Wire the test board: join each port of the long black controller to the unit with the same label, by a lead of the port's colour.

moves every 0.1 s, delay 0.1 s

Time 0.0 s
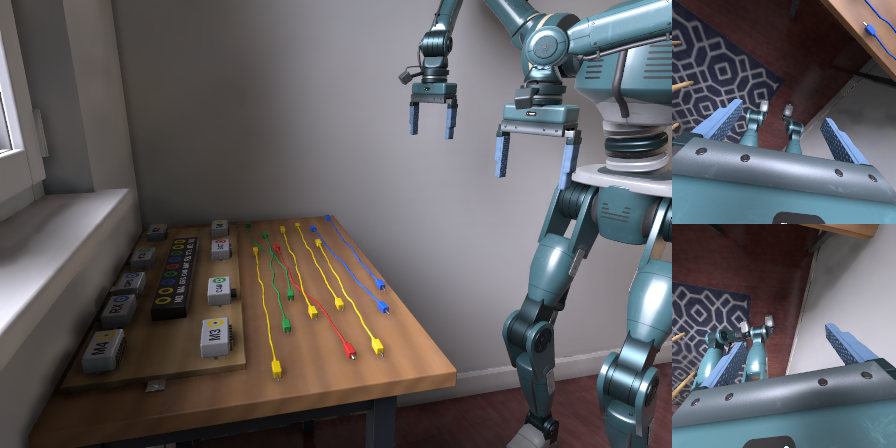C518 R559533546499600500441500581110e588425591 L583541448500600500442500581110e648469412

hold
B502501498
B507505491
B513509482
B520514473
B527518464
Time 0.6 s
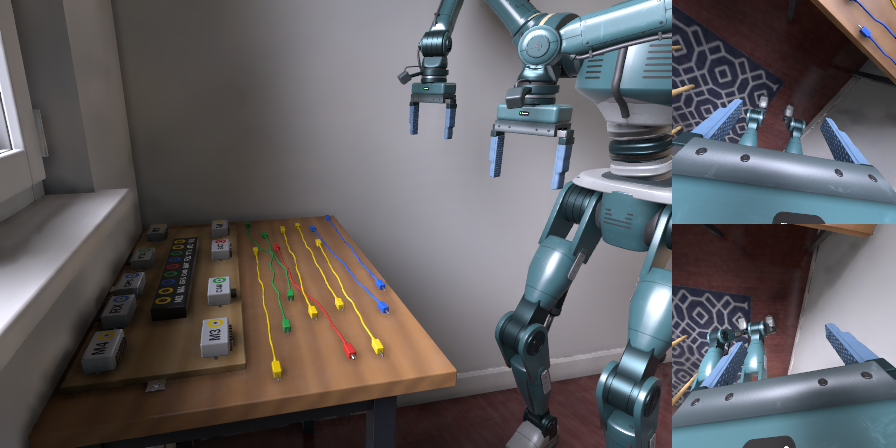C518 R558533546499600499445500584110e590425589 L578541446500600500446500584110e640468408

B533521456
B539524449
B543527443
B547530438
B551531434
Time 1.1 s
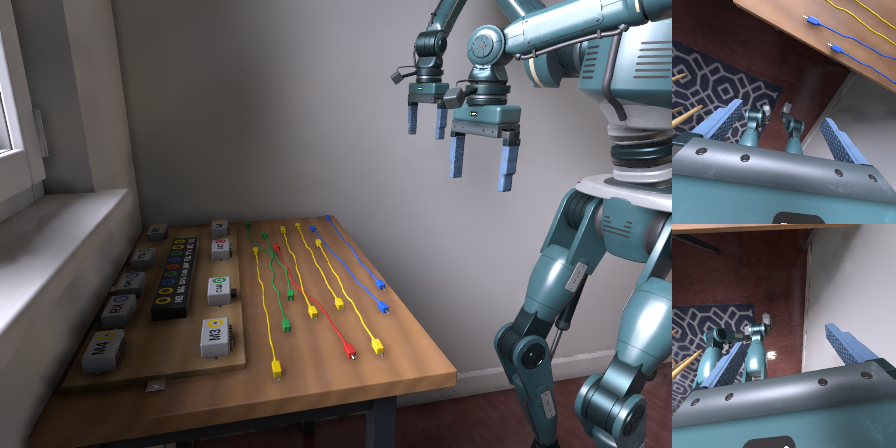C518 R554532545499600500465500594110e594425582 L551541444500600500466500594110e608468394

B554533430
B555533428
B555534427
B555534427
B555533428
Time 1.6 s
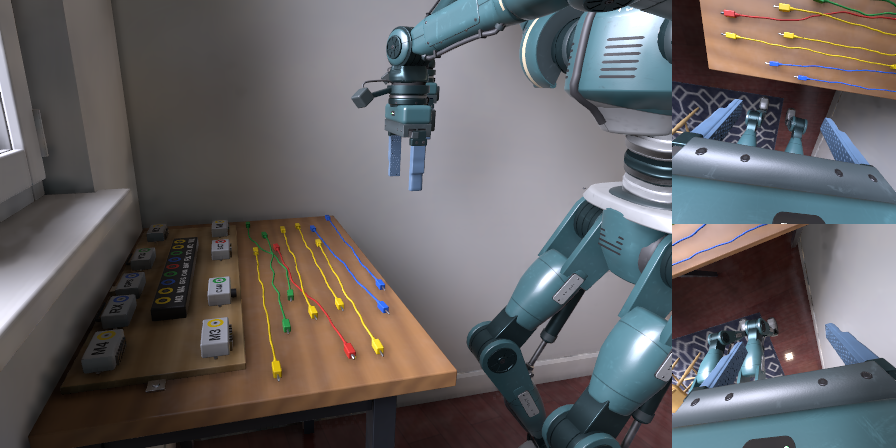C518 R550533546499600500489500599110e597426571 L522541449500600500490500599110e560469386

B553532431
B550530435
B546528439
B541526445
B536524452
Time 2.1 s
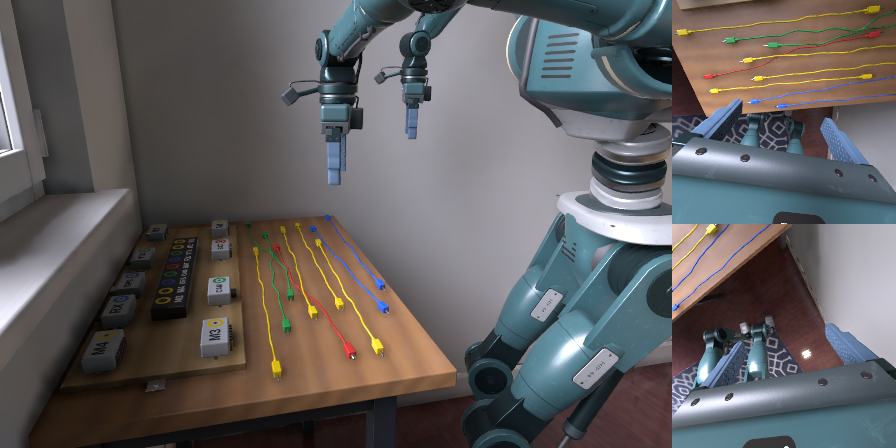C518 R545533548499600500515500599110e598426561 L494541461500600500516500599110e518469390

B531520459
B525516467
B518512475
B511508484
hold
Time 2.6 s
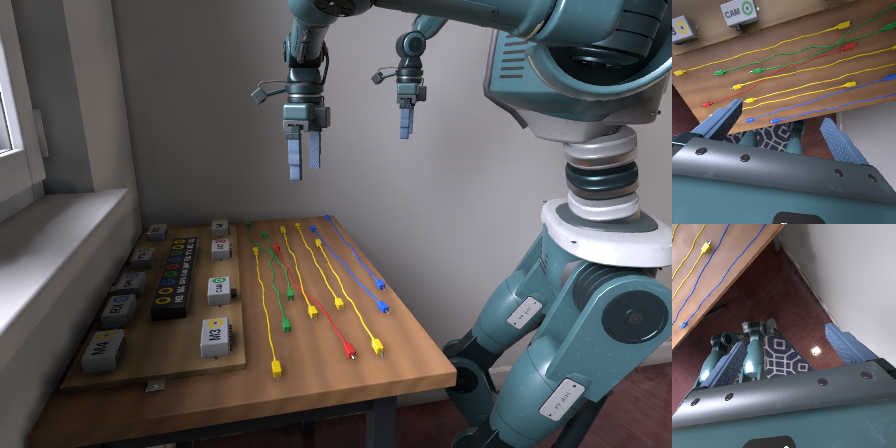C518 R544533549499600500524500597110e597425556 L484541468500600500525500597110e498469396

hold
hold
hold
hold
hold
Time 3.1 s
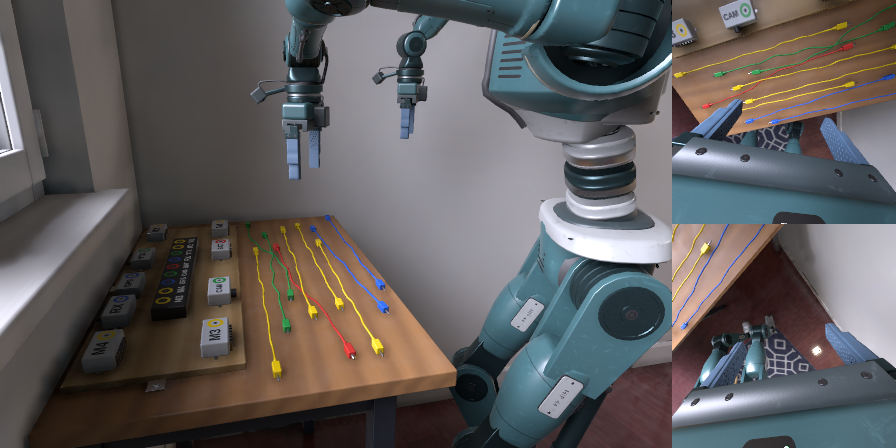C518 R544533549499600500524500597110e597425556 L484541468500600500525500597110e498469396

L501500501
L504500505502498498500
L508500511505496496500e500500501
L513500516507493494500e500500502
L517499521509490492500e500500503
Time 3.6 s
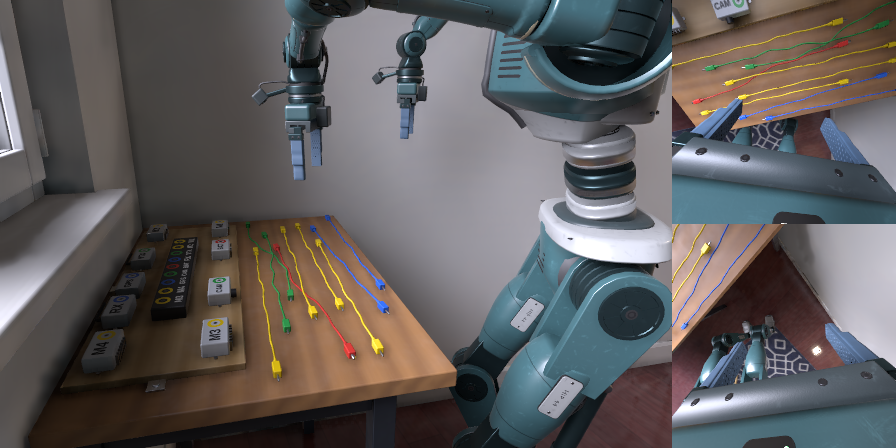C518 R544533549499600500524500597110e597425556 L487541472505600506519493598110e498469396

L521497527512488489500e500501502
L523494532514485486500e500500503
L525490537515481483500e501498503
L526485540515478481500e500501505
L526480543516475478500e500501504
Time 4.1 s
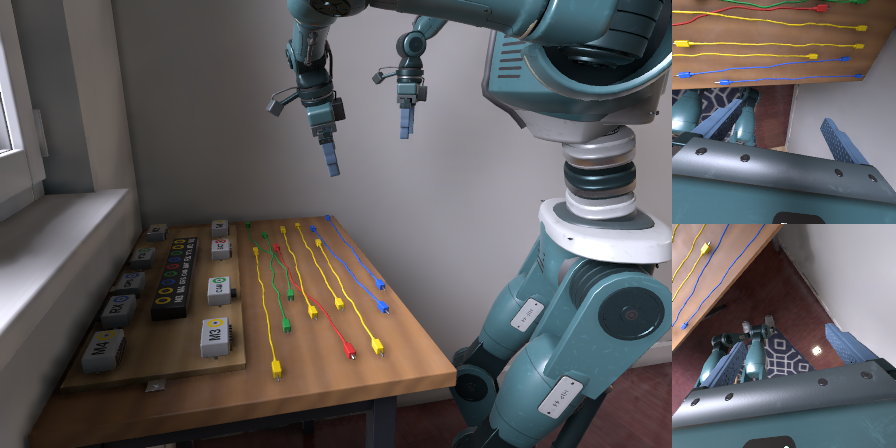C518 R544533549499600500524500597110e597426556 L500537490526590535483469593110e498469398

L522475546516472475500e500501505
L516470547515470472500e500502506
L510466546515467468500e500502505
L502464544514464465500e500502505
L492464541512462463500e501500504
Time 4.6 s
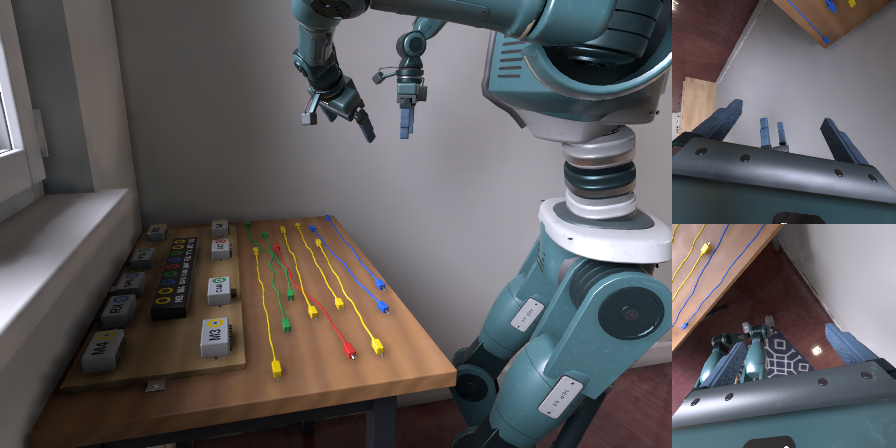C518 R544533549499600500524500597110e597425556 L508520514534557574419477554110e499469401

L482467536510461461500e501500506
L473473530509460459500e500503506
L466480523508459458500e500503507
L460489514506459458500
L457500505504458458500
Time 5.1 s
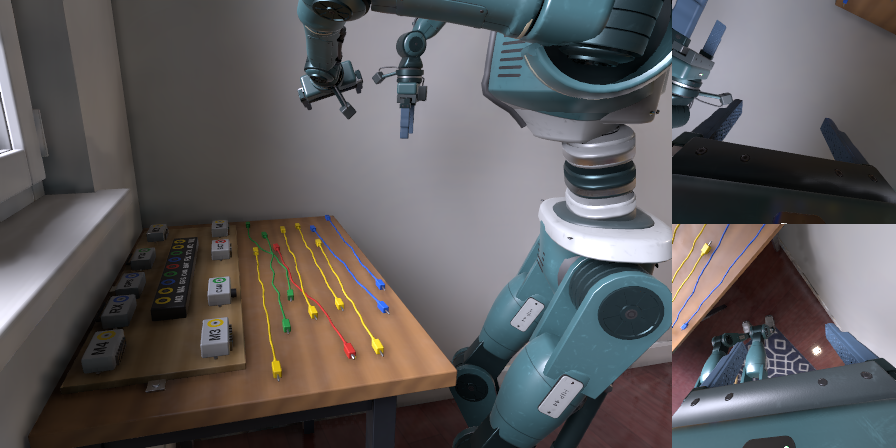C518 R544533549499600500524500597110e597425556 L494508529500531595413546485110e499469405

L458509497503458458500
L462519488502458459500
L466526480501458461500
L473531475500459463500
L480532471499460465500
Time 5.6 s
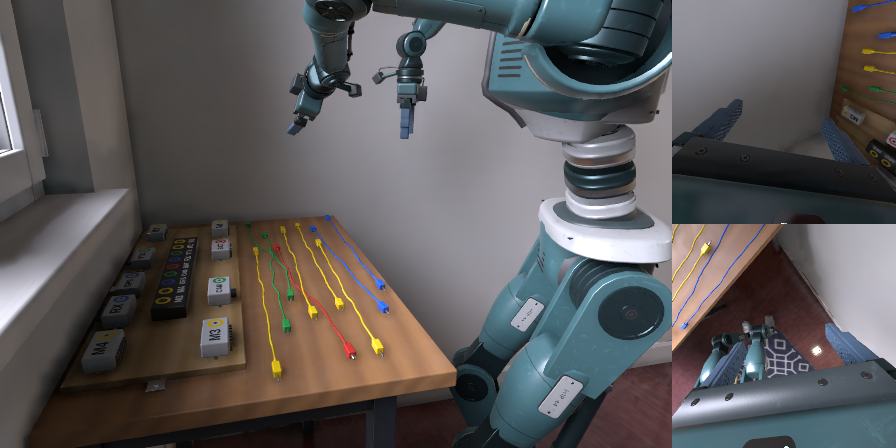C518 R544533549499600500524500597110e597425556 L474518522457547577497585447110e500469408

L486530467497461469500e502498507
L491527465495463475500e503495509
L495522465493466482500e504493510
L500518467492470486500e504494510
L503514468492473488500e503496508
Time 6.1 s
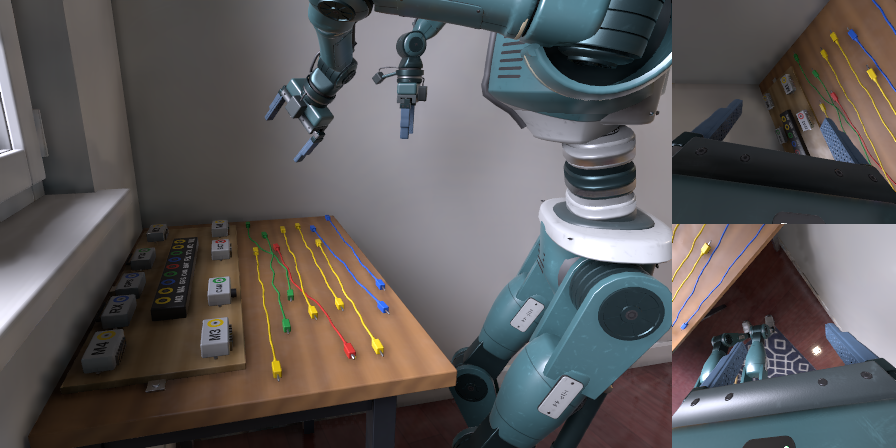C518 R544533549499600500524500597110e597426556 L470532504444574537564567462110e501467412

L505511471493476490500e503496508
L506508474493480493500e503496507
L507506478493483494500e503497506
L507504482495486495500e502498505
L506503487496490497500
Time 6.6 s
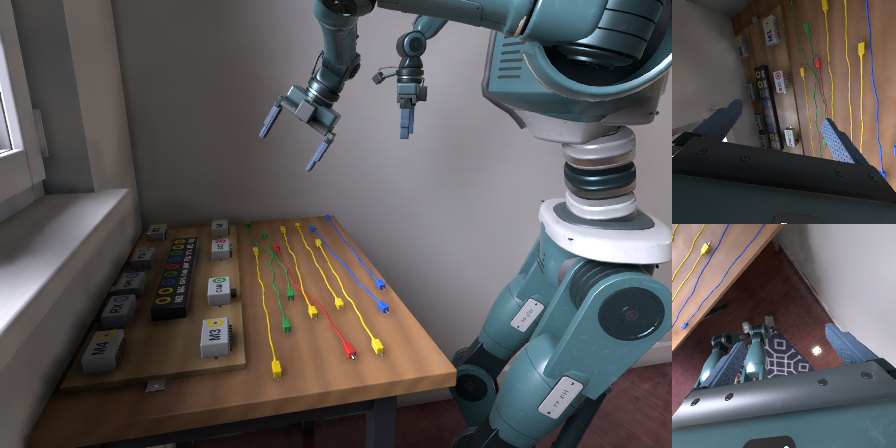C518 R544533549499600500524500597110e597426556 L473536491447585507583553482110e503466415

L504502491497494498500
hold
L500500499
hold
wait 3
R501499502
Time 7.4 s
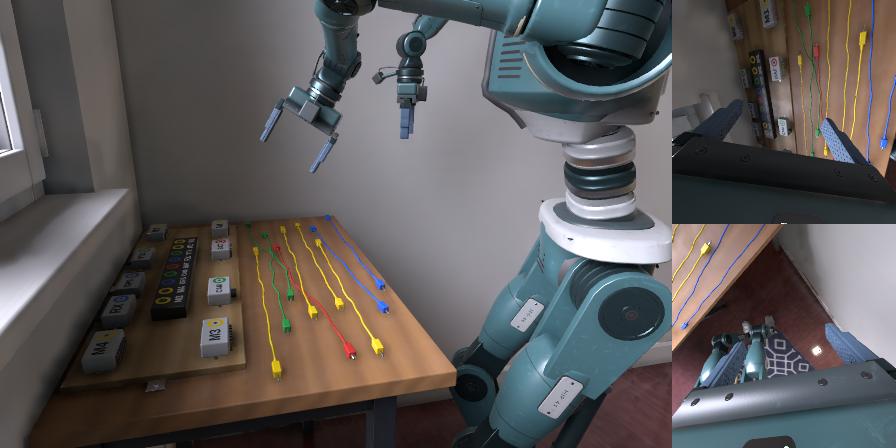C518 R544533549499600500524500597110e597426556 L474536488448586502584551485110e503466416

R501498504500500501500
R502497506
R503497508499500502500
R504497509499500502500
R504497510499500502500e519507508
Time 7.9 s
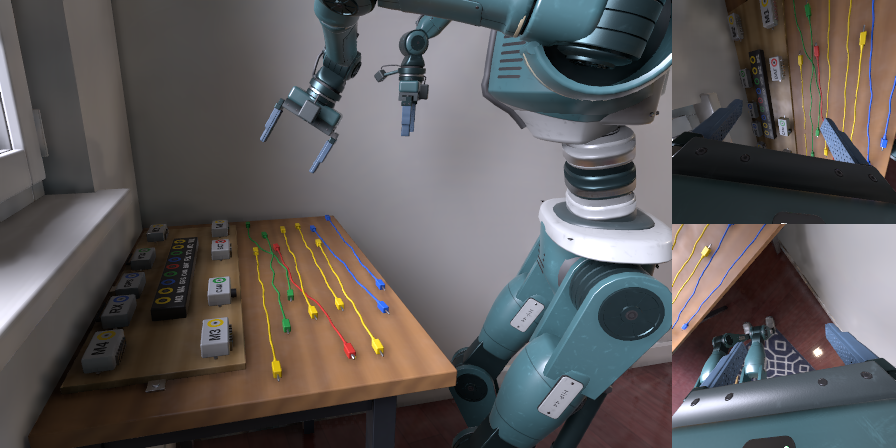C518 R545531553497600499524502597110e603427557 L474536488448586502584551485110e503466416

R505497511499500503500e522510509
R506497511498500503500e524511509
R507498511498499503500e524513509
R506500510497498504500e525516509
R507502508496498504500e525519510
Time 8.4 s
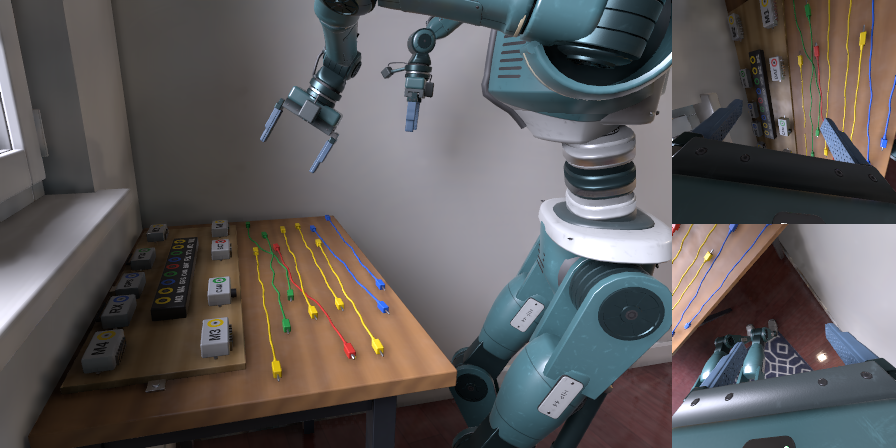C518 R548530558490599495522507597110e616434562 L474537488448586502584551485110e503466416

R506503507496497504500e525522511
R505505504496495504500e523526511
R504507501495494504500e521529511
R502509498495493504500e518532512
R499511495495491504500e514534512
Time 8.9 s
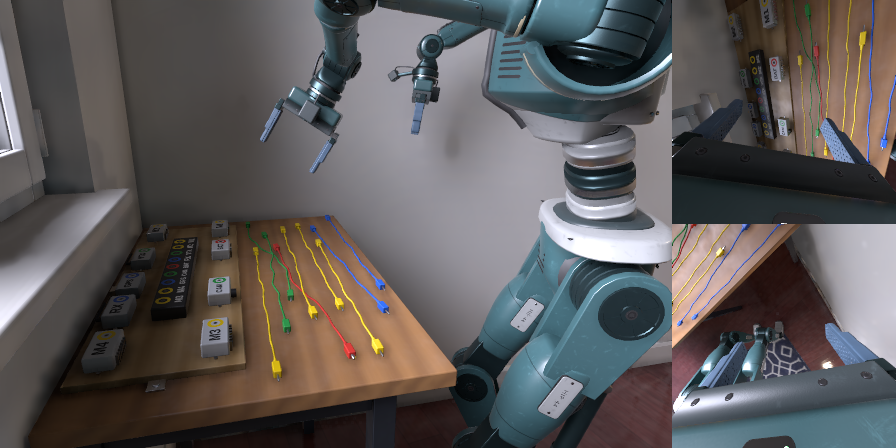C518 R551533560483597485512517598110e628448568 L474536488448586502584551485110e503466416

R496512492495489505500e509538512
R493512488495487505500e505537511
R490511484495485505500e498536511
R487511482496483504500e493538512
R484510480497481505500e486535511
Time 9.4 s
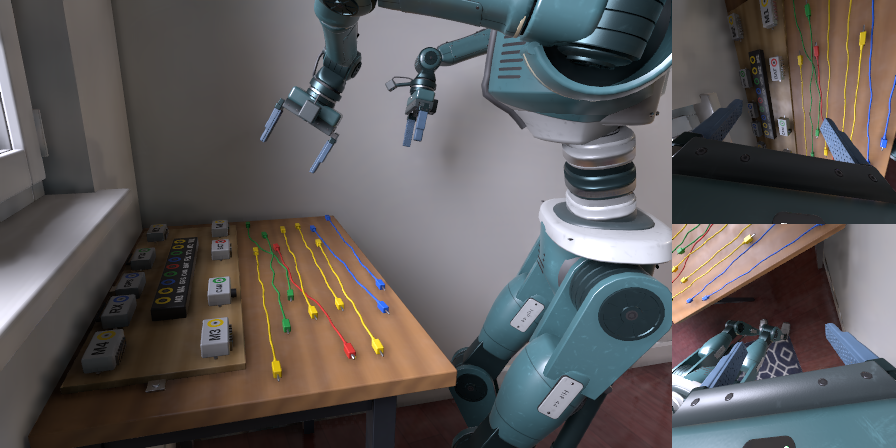C518 R546539553480594471484526595110e629469574 L474536488448586502584551485110e503466416

R482509478498480505500e482534511
R481507477499478505500e477530509
R480503476501477505500
R480502476503476505500
R479499478505475505500e465514505 Le500501500
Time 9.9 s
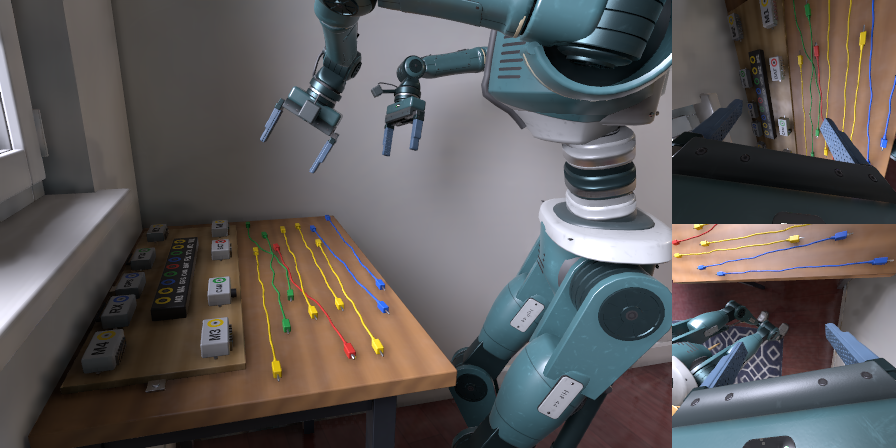C518 R536542540486592464444522580110e616484579 L474536488448586502584551485110e503466416

R479497480507475504500e462507504
R479494482509473504500e459500502 Le500500500
R480493485510474504500e460496500
R482491490512476504500e463490498
R483489493514477503500e465484496 Le500499499
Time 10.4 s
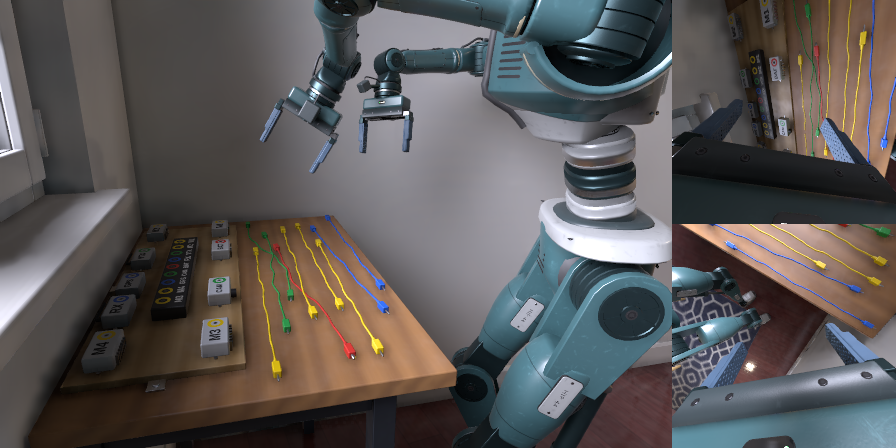C518 R525539532494597476412506547110e595483580 L474536488448586502584551485110e503466416

R483487497515478503500e467480494
R484485501516479502500e469478492
R485483504517481501500e472475491
R486482506517482501500e476473490
R487480508517484501500e482471490
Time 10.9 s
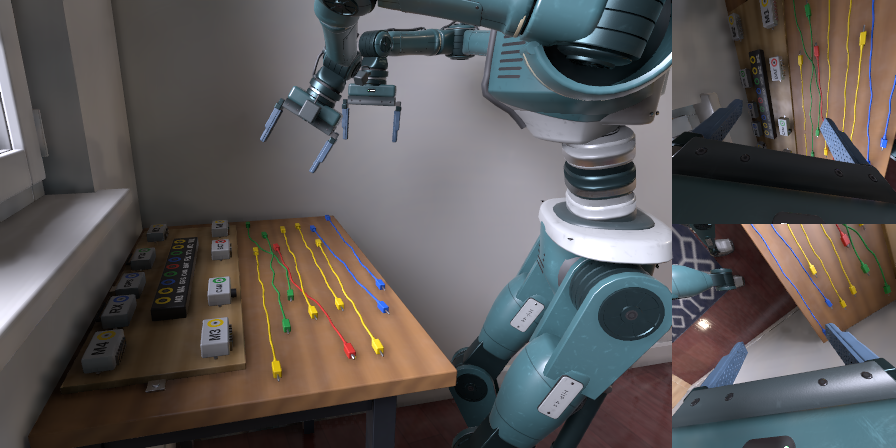C518 R517531533495600505401494511110e579471575 L474536488448586502584551485110e503466416

R488479511517486501500e484472488
R489478512517488500500e487472488
R490477513517490500500e489472487
R492477513516492500500e492474487
R493478512515493500500e495476488
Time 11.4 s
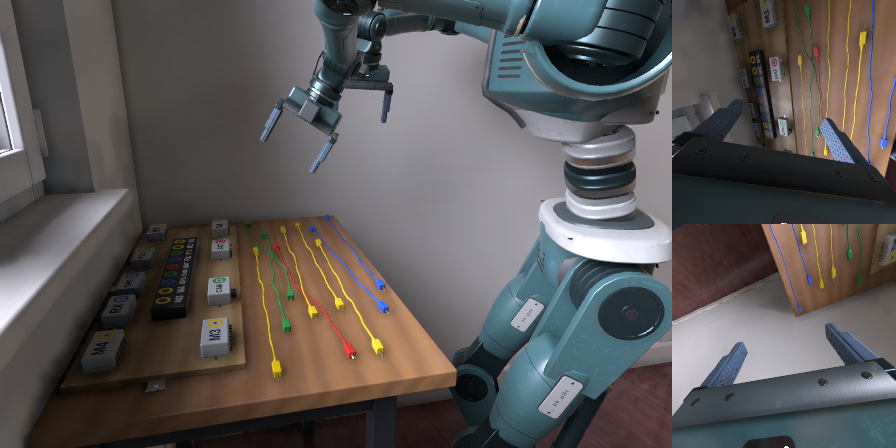C518 R512519539491593534401495487110e572456569 L474537488448586502584551485110e503466416

R494479512513494500500e496478488
R495481511512495500500e498481490
R496483509510496500500e499484491
R497486507508497500500e499487492
R498488506506499500500e500490494
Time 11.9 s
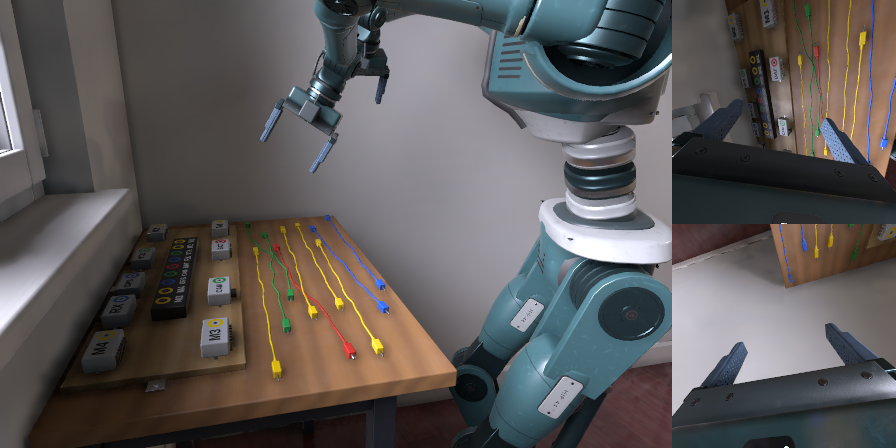C518 R509509545487584553402499478110e571446564 L474536488448586502584551485110e503466416

R499491504505499500500e500493496
R500495503e500496498
hold
R500500500500500500500
hold
hold
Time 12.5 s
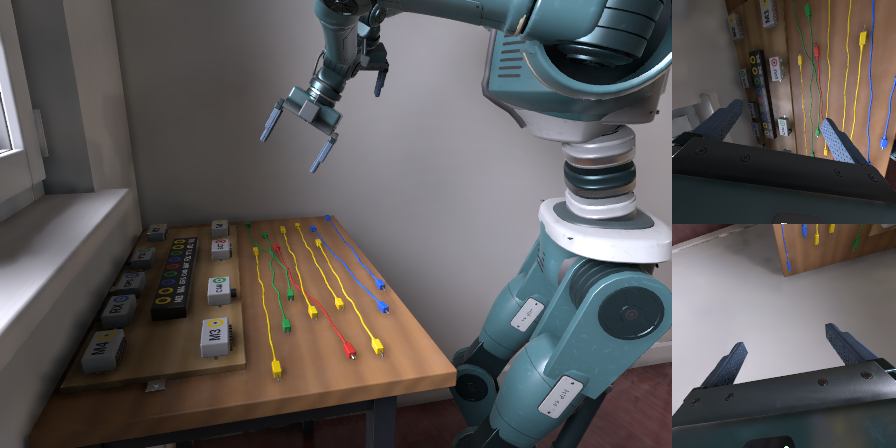C518 R509507546487582556403500477110e571444562 L474536488448586502584551485110e503466416

hold
R500503500e500503499 L500503500e501503501
R500509500e500509499 L500509500e501509501
R500516500e500517500 L500516500e500516501
R500522500e499521500 L500521500e500521501
R500527500e498524500 L500527500e500525501
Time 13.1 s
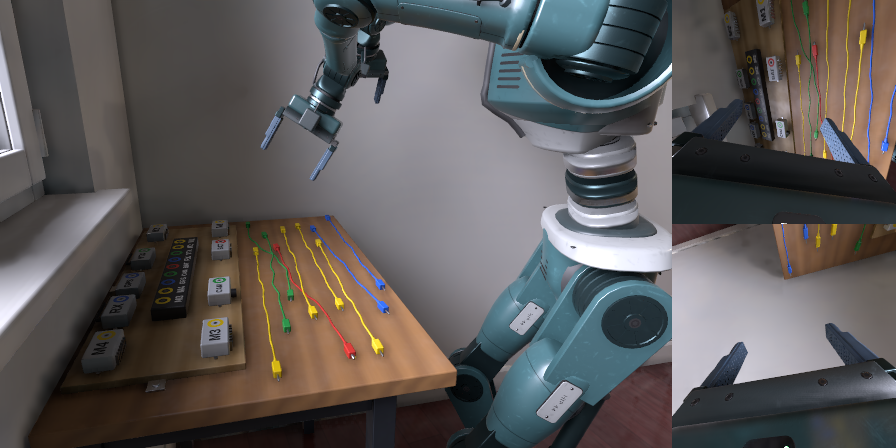C518 R509514546487582556403500477110e571450562 L474543488448586502584551485110e503472416

R500527500e498524500 L500527500e500525501
R500523500e499523500 L500523500e500523501
R500520500e500521500 L500520500e500521501
R500520500e500521500 L500520500e500521501
R500521501e500521500 L500521500e500521501
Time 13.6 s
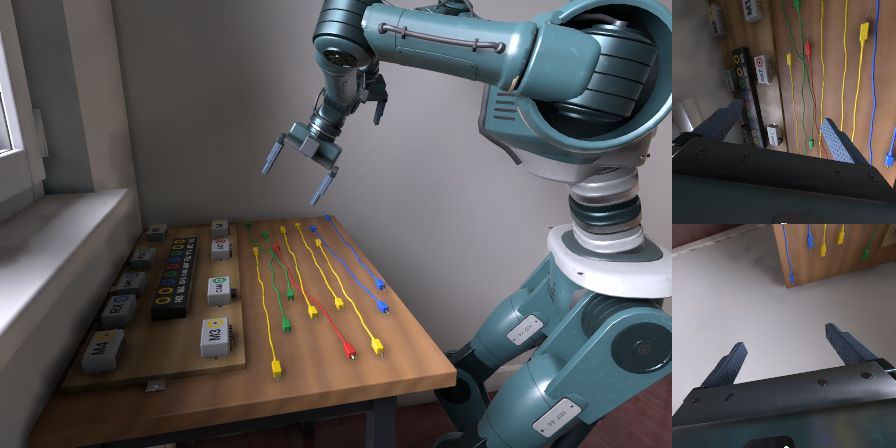C518 R509526546487582556403500477110e571462563 L474556488448586502584551485110e503484416

R500520501e500521500 L500520500e500521500
R500520500e499521500 L500521500e500521500
R500519499e499520499 L500519500e500520500
R500520500e500520499 L500519500e500520501
R500517500e501519499 L500516500e501518500
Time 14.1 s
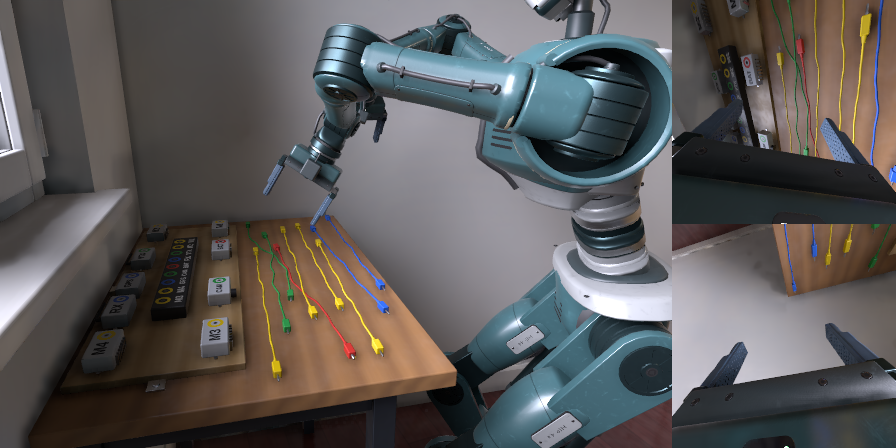C518 R509538546487582556403500477110e571474563 L474567489448586502584551485110e503496416

R500511500e501515499 L500511500e501514500
L500504500
hold
hold
hold
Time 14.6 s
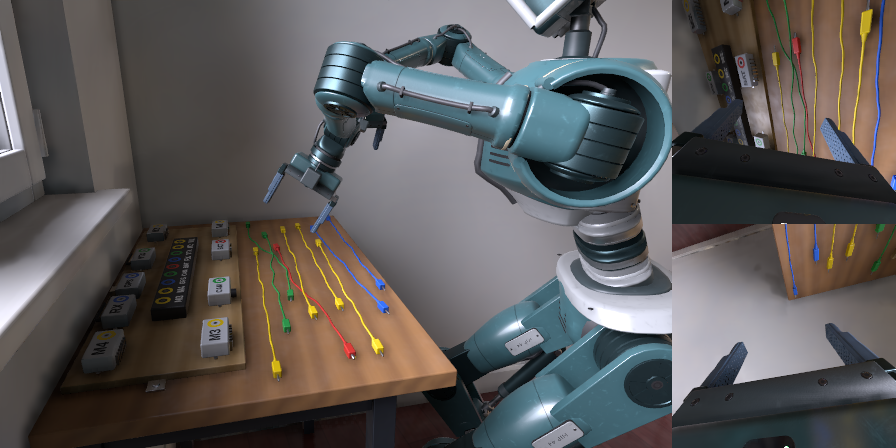C518 R509540546487582556403500477110e571477562 L474570489448586502584551485110e503499416

hold
R494516509500500500460 L518504491496495496460
R488531517500500500460e492524509 L537508482492491491460
R486537521500500500460e491531511 L544509480490490489460
R486536521500500500460e492531510 L543508479490490489460
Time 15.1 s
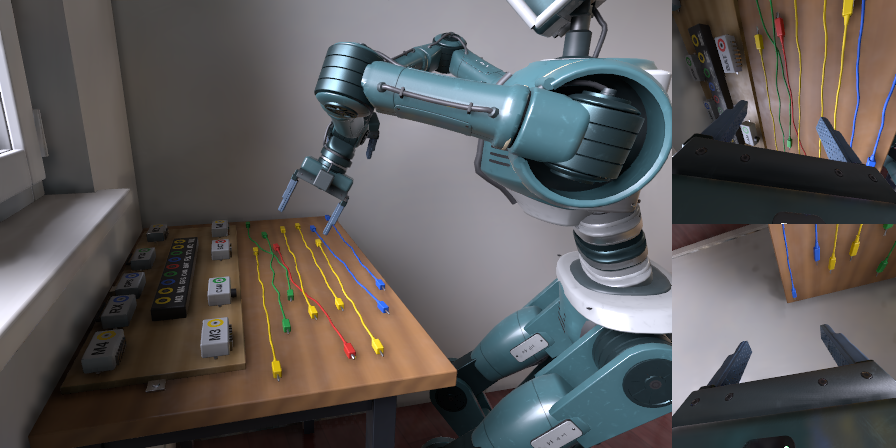C518 R504552553487582556403500477083e569485565 L488573481460590487591539490083e503499417

R487535520501500500460e492526507 L544508479490490489460
R486536520500500500460e493526506 L543509479490490489460
R486536520500500500460e494526505 L543509479490489489460
R487535520500500500462 L543509479490489489462
R488533518 L539509481490490489500
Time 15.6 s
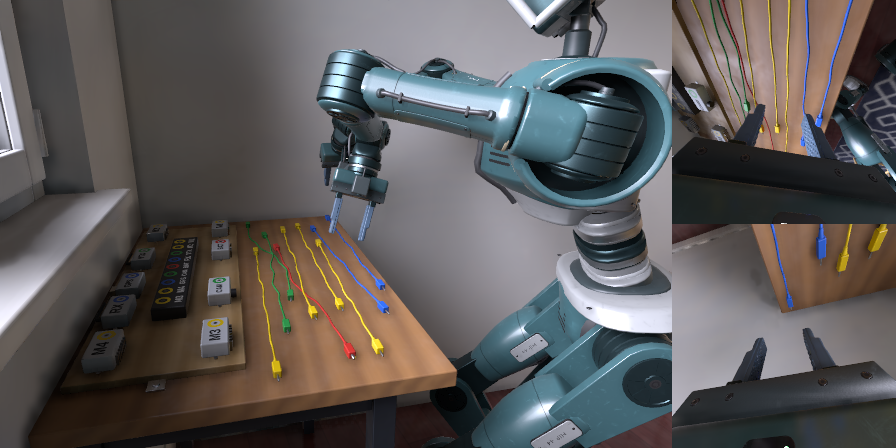C518 R497571564488582556403501478038e564499568 L511577470482592464598520503038e503502420

R489532515 L533511484490490489500e501513508
R492529510 L523514489490490489500e502515510
R496525506 L514517493490490489500
R499522503e498515501 L507519496490490489500
R500519501e498518501 L502519499491491490500
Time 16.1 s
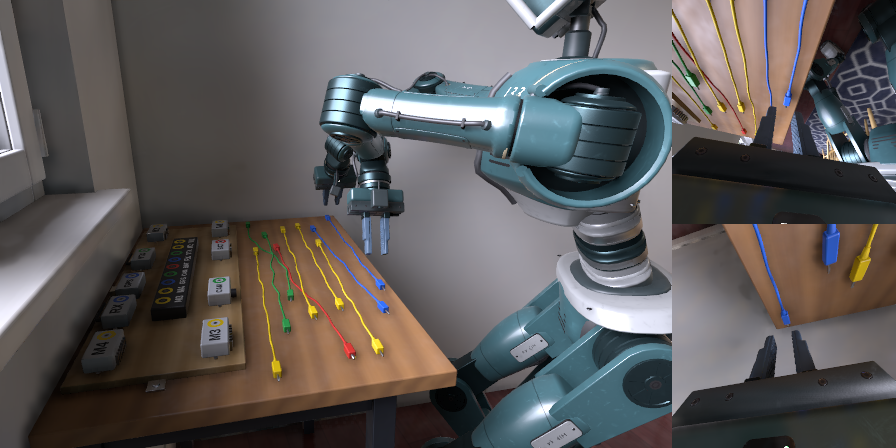C518 R494584568487582556403500477023e561507567 L520584465506585448598504518023e504512424

R500512500 L500512500494494494500
R500504500
hold
hold
hold
hold
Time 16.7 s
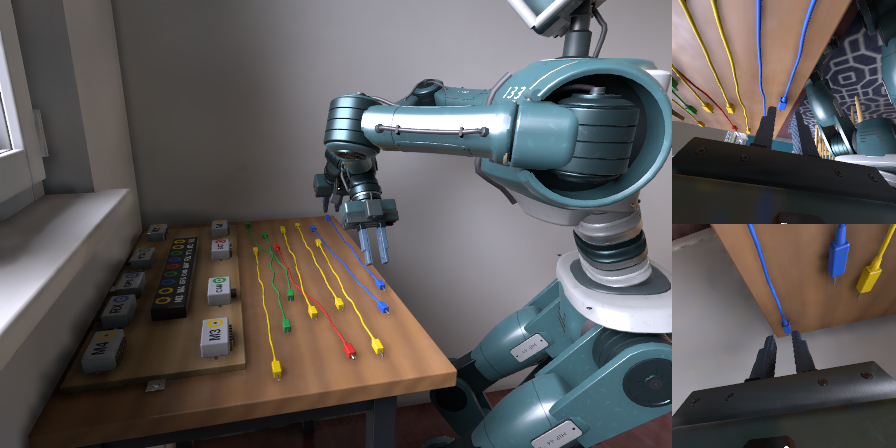C518 R494587568487582556403500477023e561510567 L520587465513582444597500523023e505516426

hold
R498503503505499501500 L501504496496500499500
R496507506510499503500 L501507492491500498500
R496509507511499503500 L502509490489500497500
R496509507511498503500e492511495 L502510490489499497500
R497509506511498503500e494516497 L502510491489500497500
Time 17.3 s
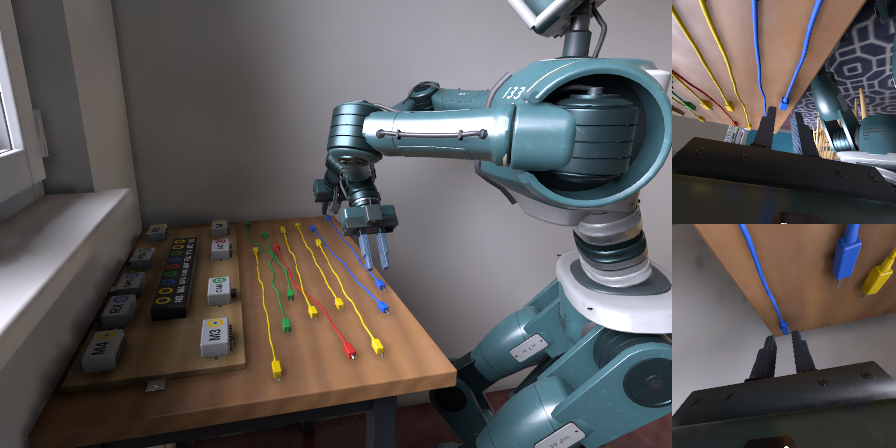C518 R492591571483572567403500475023e557513565 L520591461517572433597500524023e507521430

R497510505511499503500 L501510492490500498500
R498510505 L501510494494500499500
R499509504 L501509495
R500506503 L501506497
R500503501500500500500 L500502499500500500500
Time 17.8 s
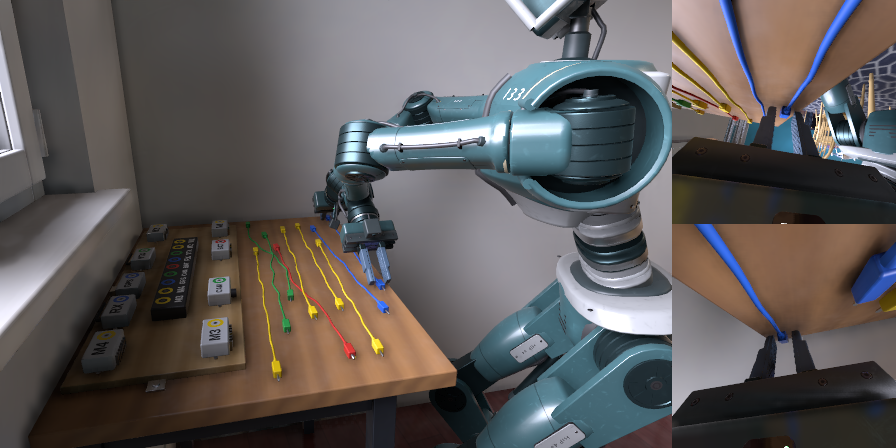C518 R491594573480564574403500475022e555518564 L521595458518565426597500524023e509526432

hold
R500503501500500500477 L500502500500500500477
hold
L499502500
hold
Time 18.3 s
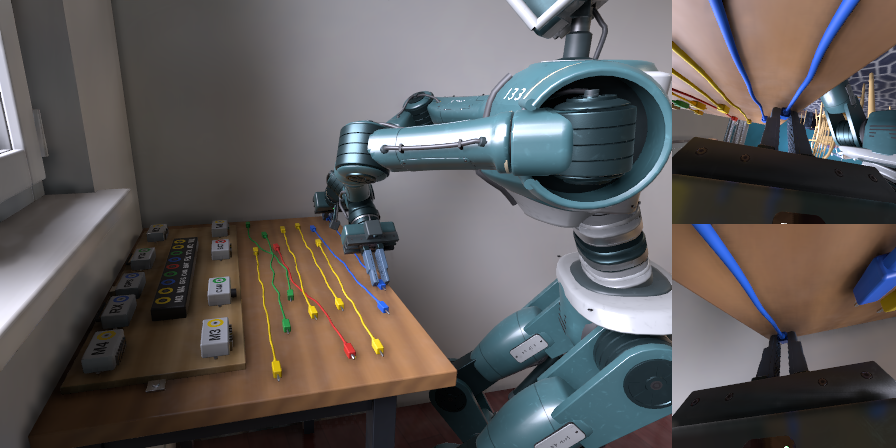C518 R491594573480564575403500475011e555518564 L521595458518565426597500524011e509526432

hold
hold
R500490498 L498488503
R501476495498500500500 L497475507501500501500e499481502
R500466492494505503500 L497467508505498503500
R499465491490510507500 L497466507510497505500
